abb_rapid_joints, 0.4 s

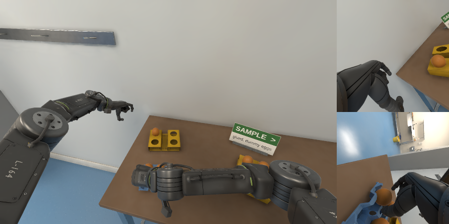R joints 67 17 -93 115 27 -58 6, 420 123 63, 57 2 -82, -3 100 0, 29, tips 13 10 105, 13 67 105, 5 37 62, -8 34 55, -18 33 50. L joints 93 28 -139 31 9 44 114, 727 285 110, 12 -27 -96, -84 48 -24, 38, tips 12 -5 96, 13 -74 97, 5 -37 63, -8 -34 56, -18 -33 50. Torso joints 733. Base. Camera 142 10 569, 81 8 -58, 10 -100 0
T_ROB_R: MoveAbsJ [66.9,16.5,-92.8,115.0,27.3,-58.0,6.0], vmax, fine, tool0;
T_ROB_R: g_MoveTo 29.0;
T_ROB_R: Set_thumb [12.8,10.3,104.8];
T_ROB_R: Set_index [13.2,66.9,105.3];
T_ROB_R: Set_middle [5.2,36.9,61.7];
T_ROB_R: Set_ring [-8.4,33.9,55.0];
T_ROB_R: Set_little [-17.8,33.0,49.5];
T_ROB_L: MoveAbsJ [93.0,27.7,-139.3,30.6,9.4,44.1,113.7], vmax, fine, tool0;
T_ROB_L: g_MoveTo 37.8;
T_ROB_L: Set_thumb [12.4,-4.9,95.9];
T_ROB_L: Set_index [12.5,-73.9,96.9];
T_ROB_L: Set_middle [5.1,-36.6,62.9];
T_ROB_L: Set_ring [-8.2,-33.7,55.9];
T_ROB_L: Set_little [-18.3,-32.9,50.5];
Set_torso [732.9];
Set_base [0.0,0.0,0.0];

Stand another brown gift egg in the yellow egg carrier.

T_ROB_R: MoveAbsJ [65.7,16.5,-93.4,113.6,25.8,-56.5,5.8], vmax, fine, tool0;
T_ROB_R: g_MoveTo 31.0;
T_ROB_R: Set_thumb [12.8,9.3,104.8];
T_ROB_R: Set_index [13.2,68.9,105.3];
T_ROB_R: Set_middle [5.2,36.9,62.7];
T_ROB_R: Set_ring [-8.4,33.1,55.4];
T_ROB_R: Set_little [-18.0,32.4,49.4];
T_ROB_L: g_MoveTo 38.0;
T_ROB_L: Set_index [12.6,-74.1,96.9];
T_ROB_L: Set_middle [5.6,-36.6,62.7];
T_ROB_L: Set_ring [-8.3,-33.1,55.3];
T_ROB_L: Set_little [-18.2,-32.9,50.5];
